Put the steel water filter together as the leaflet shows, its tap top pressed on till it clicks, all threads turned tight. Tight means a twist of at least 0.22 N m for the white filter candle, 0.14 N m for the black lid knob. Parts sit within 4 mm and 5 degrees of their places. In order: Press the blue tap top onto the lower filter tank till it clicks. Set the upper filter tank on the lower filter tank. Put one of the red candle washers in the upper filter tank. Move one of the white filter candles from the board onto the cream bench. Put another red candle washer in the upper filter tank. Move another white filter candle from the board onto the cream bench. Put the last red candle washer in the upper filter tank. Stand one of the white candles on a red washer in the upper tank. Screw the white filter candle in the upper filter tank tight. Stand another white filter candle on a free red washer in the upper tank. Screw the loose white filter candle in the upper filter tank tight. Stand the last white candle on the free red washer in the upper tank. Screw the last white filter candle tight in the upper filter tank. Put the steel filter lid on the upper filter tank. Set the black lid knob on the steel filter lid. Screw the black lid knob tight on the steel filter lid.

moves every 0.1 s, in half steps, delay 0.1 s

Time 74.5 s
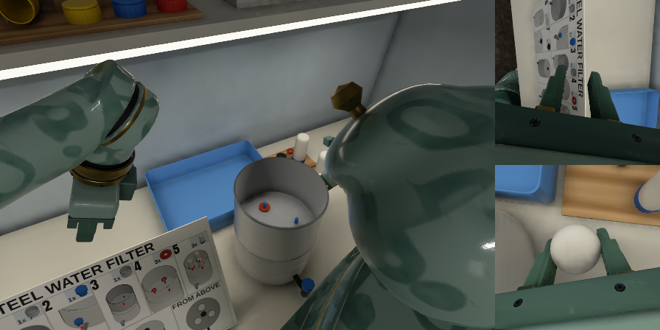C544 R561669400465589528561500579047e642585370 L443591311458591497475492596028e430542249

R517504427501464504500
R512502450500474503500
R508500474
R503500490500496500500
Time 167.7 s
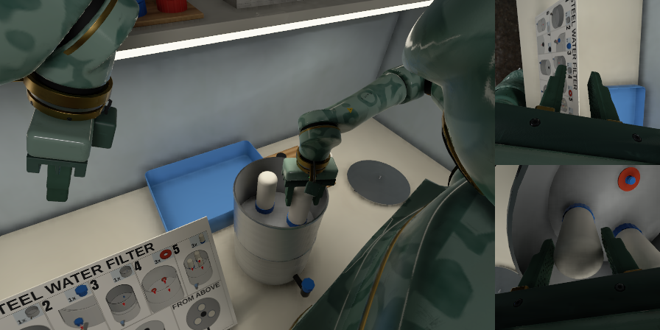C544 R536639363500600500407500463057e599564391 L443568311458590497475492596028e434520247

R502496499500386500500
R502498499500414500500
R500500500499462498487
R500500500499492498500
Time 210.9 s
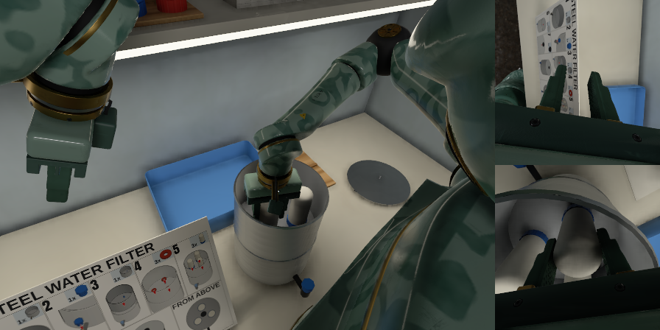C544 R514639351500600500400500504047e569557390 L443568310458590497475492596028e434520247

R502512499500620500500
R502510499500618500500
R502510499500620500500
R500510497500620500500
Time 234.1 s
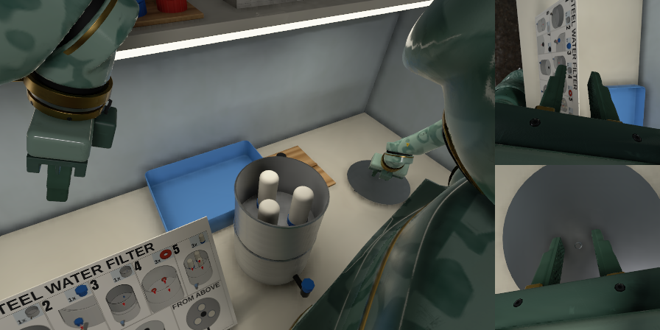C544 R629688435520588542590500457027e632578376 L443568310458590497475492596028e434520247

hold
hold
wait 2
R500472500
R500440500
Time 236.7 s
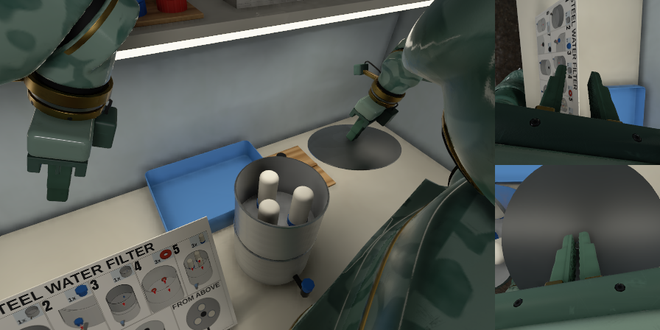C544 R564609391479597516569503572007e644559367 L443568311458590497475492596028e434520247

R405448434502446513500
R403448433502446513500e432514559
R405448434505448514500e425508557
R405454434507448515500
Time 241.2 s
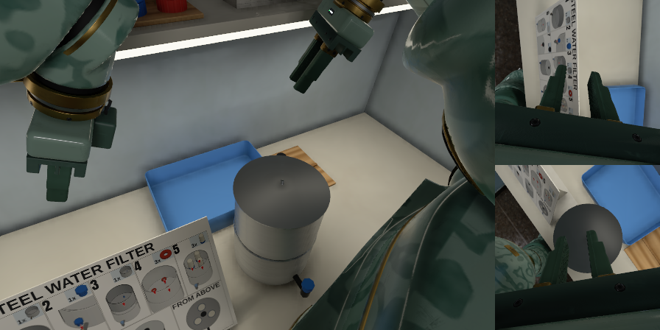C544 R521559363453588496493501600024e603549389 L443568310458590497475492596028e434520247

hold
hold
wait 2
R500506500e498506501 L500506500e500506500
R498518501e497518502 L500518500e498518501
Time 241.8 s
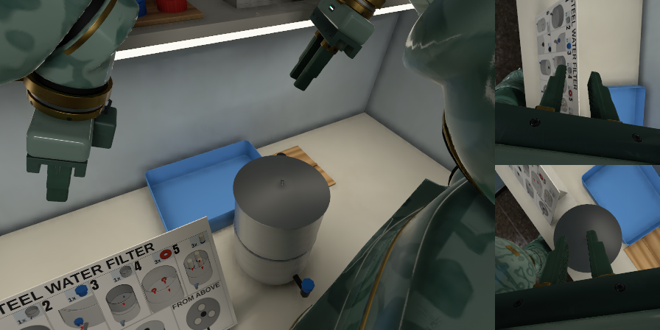C544 R521559363453588496493501600024e603549389 L443569311458591497475492596028e434520247

R498530501e495530504 L500530500e497532502
R498540501e495542506 L498540501e495542504
R500550500e495550506 L500550500e492548506
R500554500e498550507 L500554500e489548506
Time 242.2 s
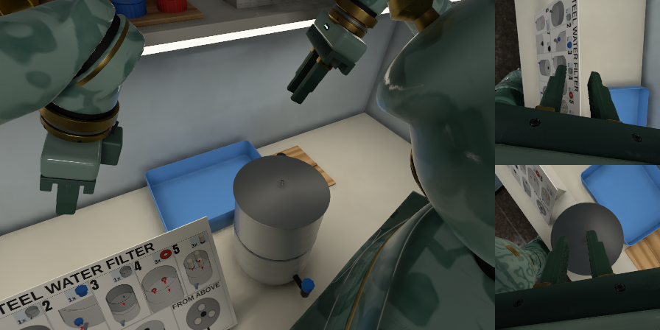C544 R521568364453588496493501600024e602558390 L442577311458591497475492596028e432529248

R502546499e498544507 L500548500e492544506
R502540499e496540505 L500540500e494540505
R500538500e495538506 L502536499e495538504
R500538500e495538506 L502538499499500498500e494540505
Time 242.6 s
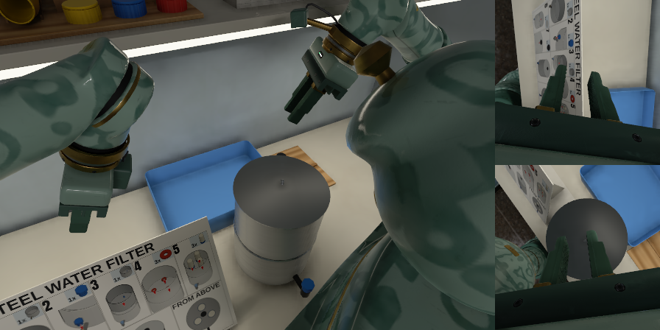C544 R521578364453588496493501600024e602568392 L442587311457590497475492596028e431538249

R500540500e493540508 L500540500e492542506
R500538500e493540508 L500538500e492540503
R502542499e493542508 L500540500e492542503
R502544499e493544508 L502544499e491544504
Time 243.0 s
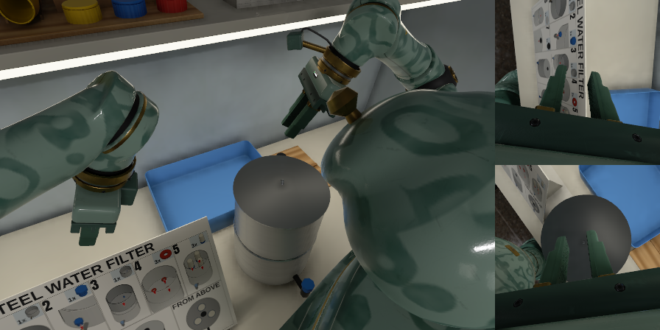C544 R521587364453588496493501600024e601577393 L442596311458591496475492596028e429547250

R502540499e492542509 L502540499e491542504
R502538499e492540509 L500538497e491540504
R502534499e493536508 L500534497e492538503
R502536499e492538509 L502536499e494540505
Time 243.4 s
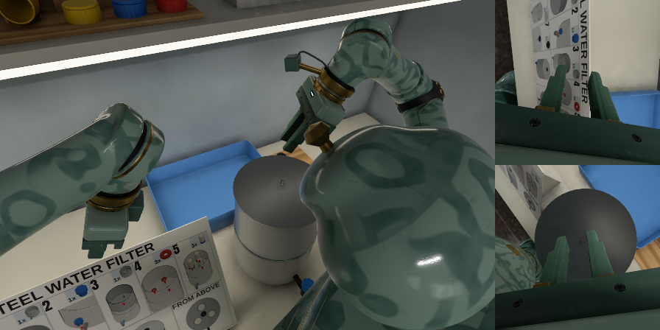C544 R521595364453588496493501600024e600586395 L442605311458591496475492596028e427556251

R502534499e487538510 L502534499e494540505
R502522499e489528508 L502522499501500502500e495528504
R502510496 Le498514501
hold
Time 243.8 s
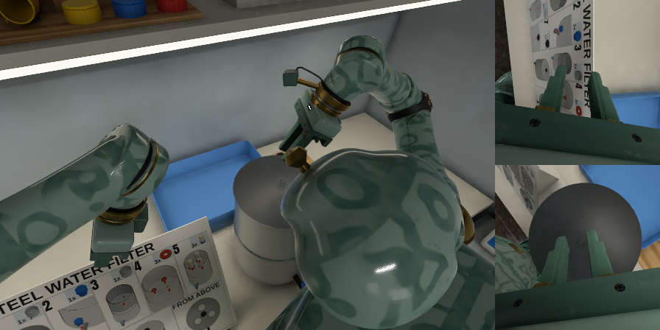C544 R521600364453588496493501600024e598592397 L442610311458590497475492596028e426562251

R502500499502500499500
hold
hold
R517510519496506495503
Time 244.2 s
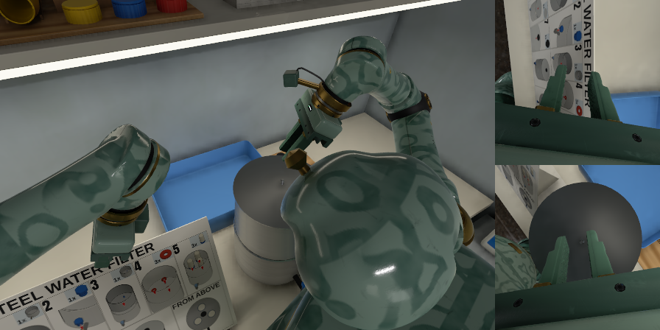C544 R521600363453588497493500600024e598592397 L443610311458590497475492596028e426562251

R537520542492514493506
R555530566490522490500
R563538580489528486510
R563544590489530483500
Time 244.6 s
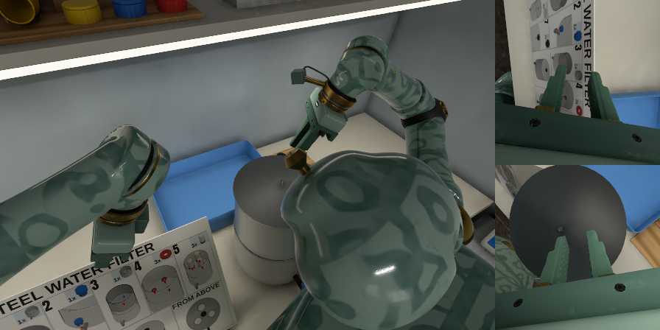C544 R533608379461592497511508599034e612596393 L443610311458590497475492596028e426562251

R559550594489530483503
R550556595489530483500
R537562595492532483504
R523570596495530484500
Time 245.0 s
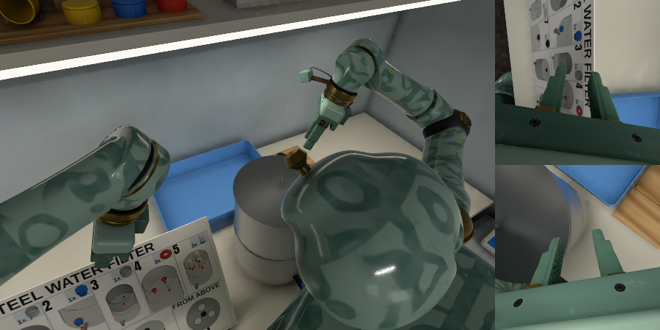C544 R543620399471596497534513593041e621600388 L443610311458590497475492596028e426562251

R510574596495530484503
R499578594496528485500
R493580593498528487503
R489578591498526487500
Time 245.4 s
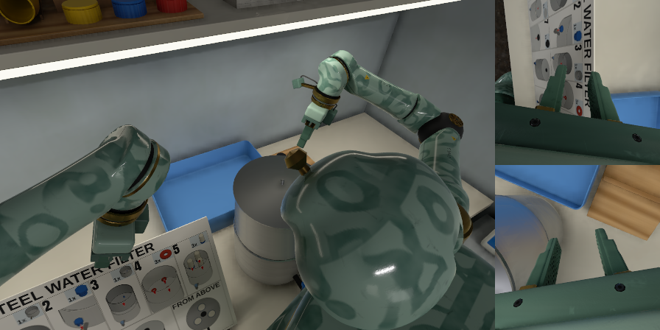C544 R544635417480598498552512585047e617604390 L443610311458590497475492596028e426562251

R488578590499526488503
R488580590500526487500
R488578590500526487503
R489578591500526487500
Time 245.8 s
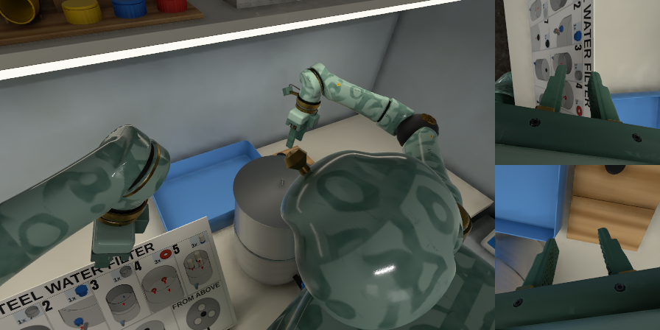C544 R542652436489599498568509573053e605608395 L443610311457590497475492596028e426562251

R488580590503526488503
R487582585503526488500
R489580574503522490500
R490568550502514493500
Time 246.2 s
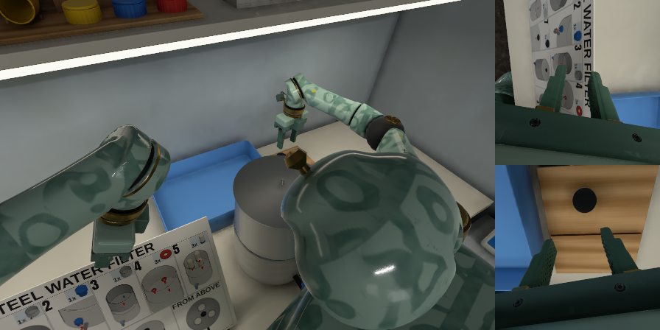C544 R540670454498600498581503559056e587614399 L443610311457590497475492596028e426562251

R493552528505508496500
R496528511
R497508502
hold
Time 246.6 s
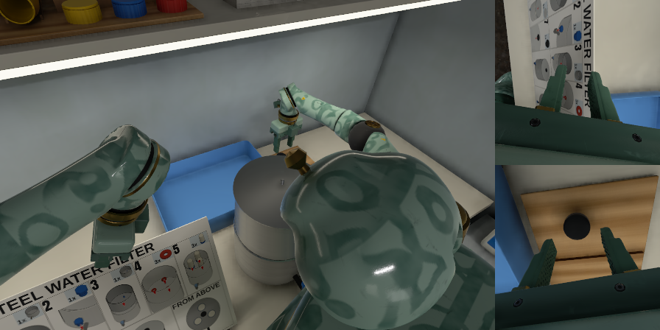C544 R540677458500600500583500556056e581617399 L443610311458590497475492596028e426562251

R500500500500500500500
hold
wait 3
R499498498
R497498500
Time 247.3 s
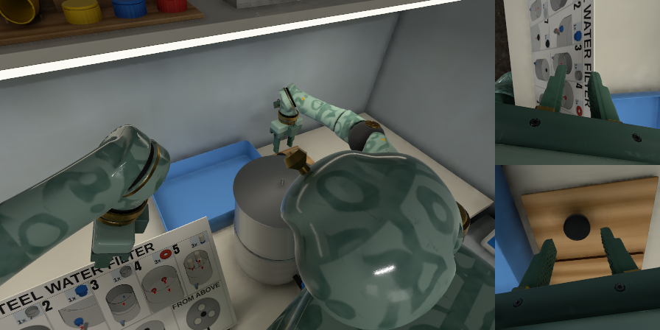C544 R540677458500600500583500556056e581617399 L443610311458590497475492596028e426562251

hold
R500498500
hold
hold
R502518496
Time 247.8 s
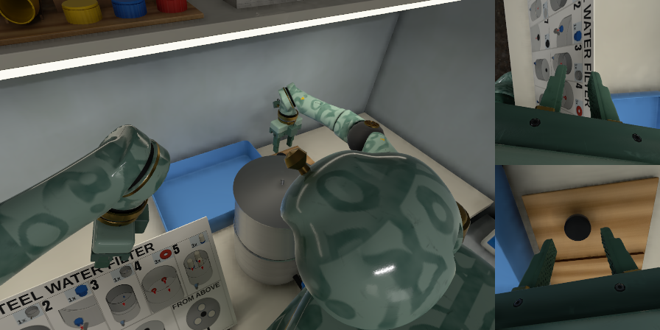C544 R539677458500600500583500556056e580617399 L443610311458590497475492596028e426562251

R502536496
R502546496
R500544497
R502536499
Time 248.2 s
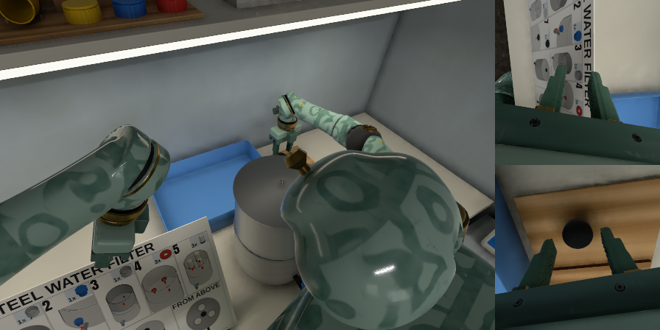C544 R540687457500600500583500556056e580621398 L443610311458590497475492596028e426562251

R502528499
R500516500
hold
hold
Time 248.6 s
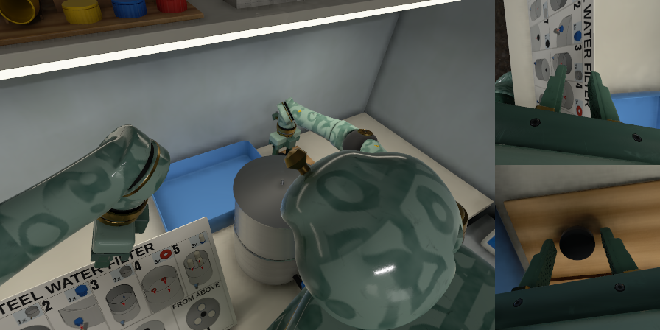C544 R540690457500600500583500556056e578623397 L443610311458590497475492596028e426562251

R502498499502500499460
R502498499502500499460
R502500499500500500460
R500500500500500500490
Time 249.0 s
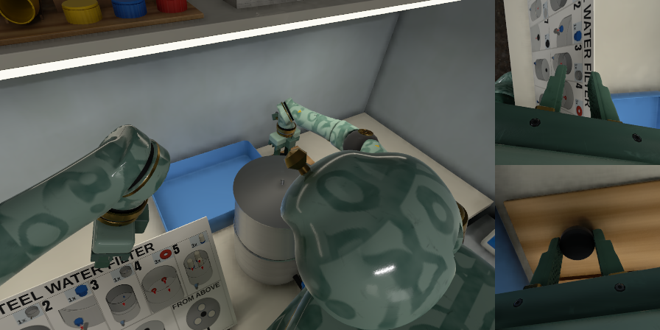C544 R540690457500600500583500556038e579623397 L443610311458590497475492596028e426562251

R500500500500500500490
R499500498500500500490
hold
R502500499
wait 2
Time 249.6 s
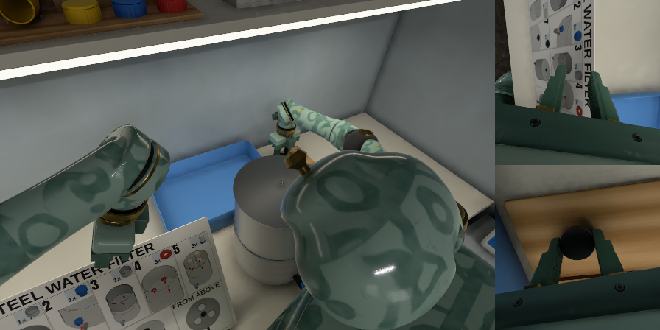C544 R540690457500600500583500556038e579623397 L443610311458590497475492596028e426562251

hold
R502474493
R505446481500498500500
R513424455498496501500
R521416431498494501500
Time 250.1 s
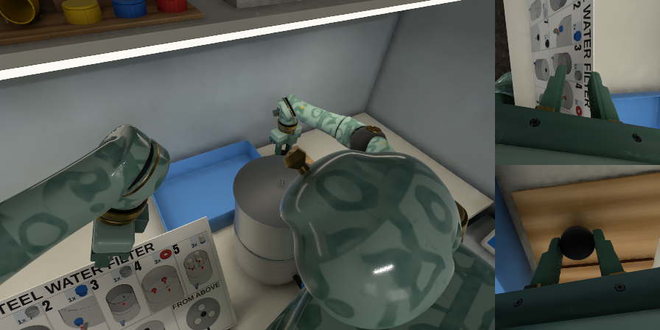C544 R541681453500600501582500557038e588619398 L443610311458591497475492596028e426562251

R525414418497492500500
R525416413497492500500
R525414411497492500500
R526416412497492500500
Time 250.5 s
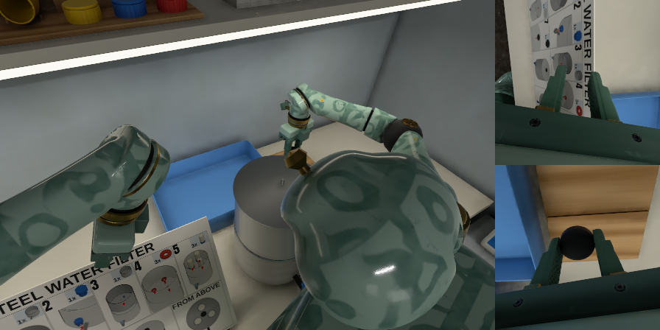C544 R546662435500600501578499562038e606611395 L443610311458591497475492596028e426562251

R526416412497492500500
R526414412497492500500
R525416413496492498500
R525414411498492497500
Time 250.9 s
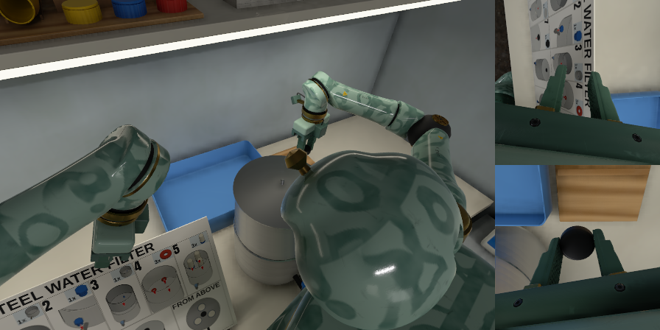C544 R551644417500600501575500567038e616605391 L443610311458591497475492596028e426562251

R525416413499492498500
R525416413497492500500
R525414413497492500500
R519416413499492498500
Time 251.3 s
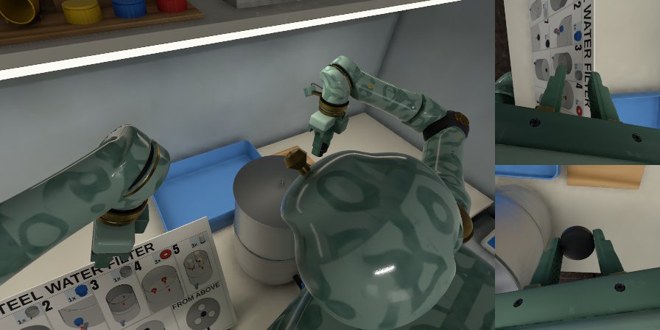C544 R556626398500600501571500571038e621600388 L443610311458590497475492596028e426562251

R497424410499490498500e480462507 Le499500498
R467438410497490500500e457450516
R437454414497490500500e428448527
R417468420499490498500e399458536
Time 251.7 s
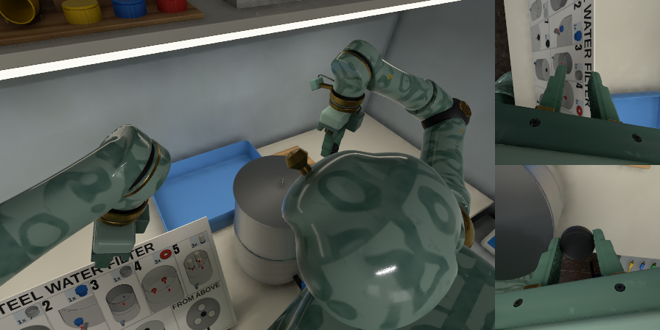C544 R549613380500600501565500576038e612590391 L443610311457590497475492596028e426562251

R410476425500490500500e384466533
R413478428498490501500e386468522
R430482441497492502500e407474510
R450486458498494501500e434478502
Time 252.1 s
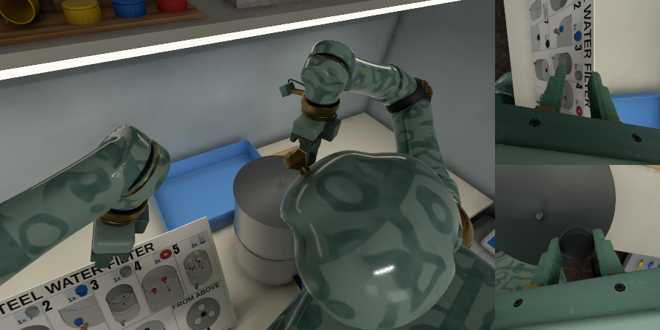C544 R532609365501600500560499580038e590583396 L442610311458590497475492596028e426562251

R475492477
hold
L502500499
hold
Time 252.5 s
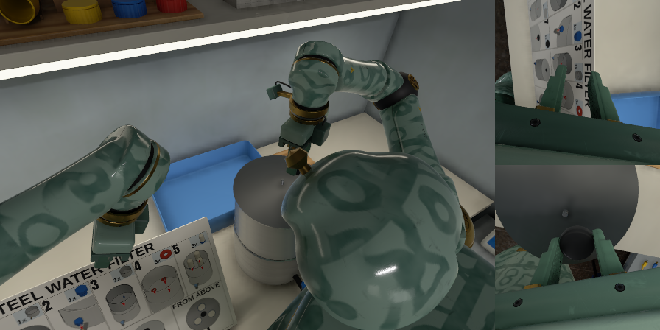C544 R528608363500600500559500581038e585581396 L443610311458590497475492596028e426562251

R497500500
R480508500
R463518501
R468526501
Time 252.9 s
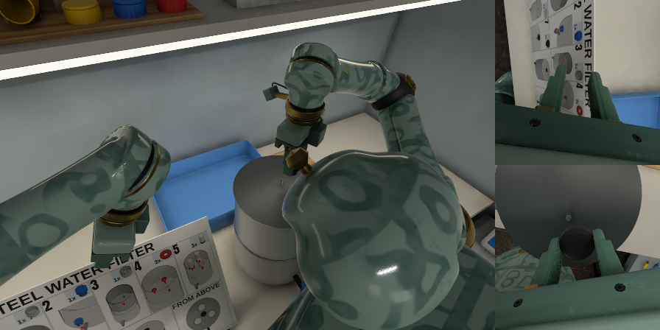C544 R524610363500600500559500581038e581582396 L443610310458590497475492596028e426562251

R486530501
R499524498
R502520499
R500518500
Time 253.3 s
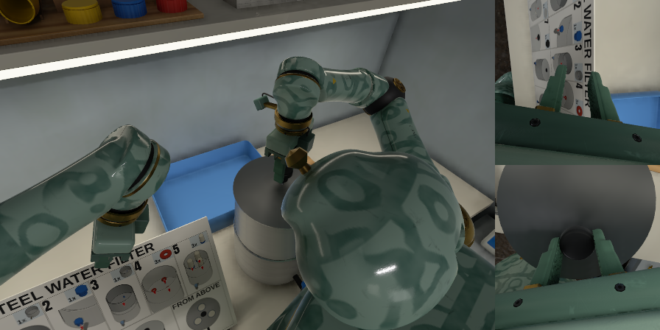C544 R522615363500600500559500581038e580586397 L443610311458590497475492596028e426562251

R500516500
R502508499
hold
hold
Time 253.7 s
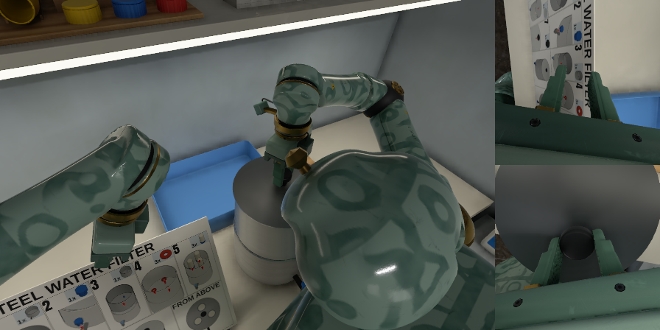C544 R522617363500600500559500581038e580587398 L443610311458590497475492596028e426562251

R502502499500516500506
R502502499500536500500
R502504499500568500500
R502504499500594500500
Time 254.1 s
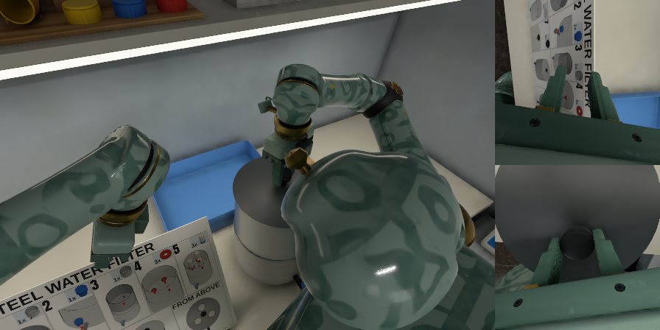C544 R522618363500600500578500562038e580588398 L443610310458591497475492596028e426562251

R502506499500608500500
R502506499501610502500
R502508499500610500500e497512502
R502508499500610500500e498506501
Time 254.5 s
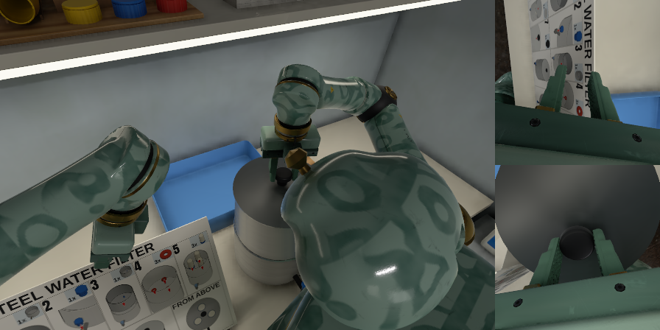C544 R522618363500600500599500486038e578591398 L443610310458591497475492596028e426562251

R502508499500608500500e501506502
R503510500500610500500e500506500
R503510500500610500500e503504500
R504510499500608500500
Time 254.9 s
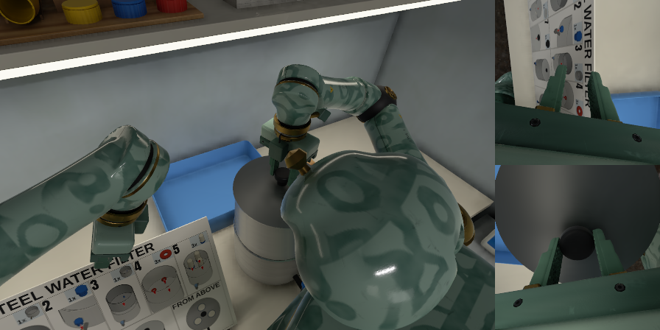C544 R522618363500600500559500419038e578591398 L443610310458591497475492596028e426562251

R504510499500610500500
R503510498500602500500
R503510498500566500500
hold
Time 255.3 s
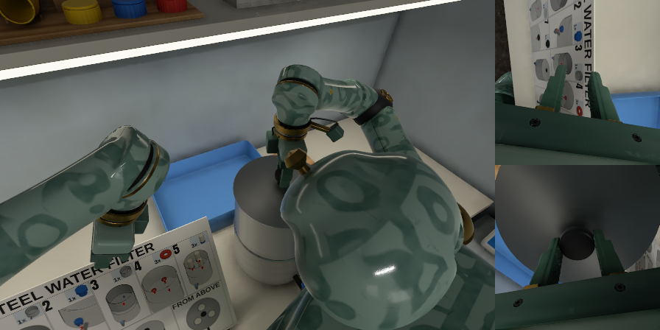C544 R522618363499600501496501400038e576594399 L443610311458591497475492596028e426562251

R503510498499504498500
hold
R502500499500500500500
hold
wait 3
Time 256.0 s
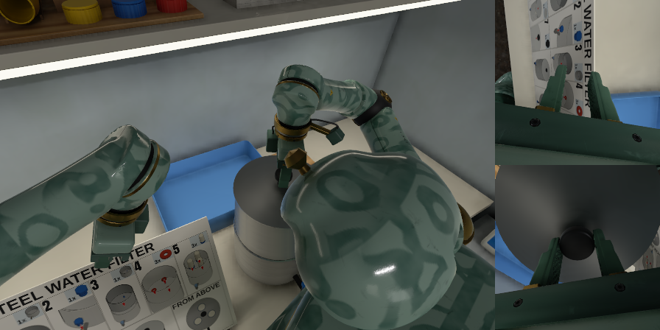C544 R522618363499600501494501400038e576594399 L443610311458590497475492596028e426562251

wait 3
R502500499500500500510
R502500499500500500508
hold
R500502500499470498500
R502506499499422498500
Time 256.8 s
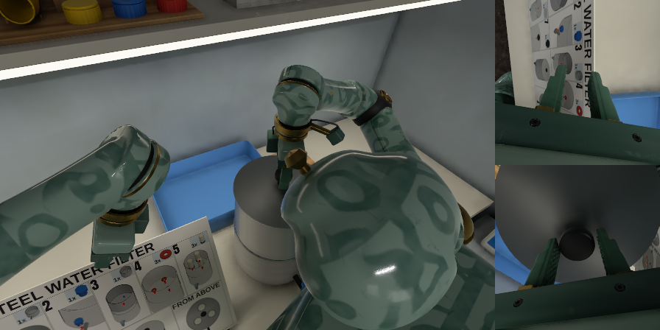C544 R522618363500600500502500400046e577594399 L443610311458590497475492596028e426562251

R502506499499392498500
R502502499500384500500
R502500499500382500500
R502498499500382500500
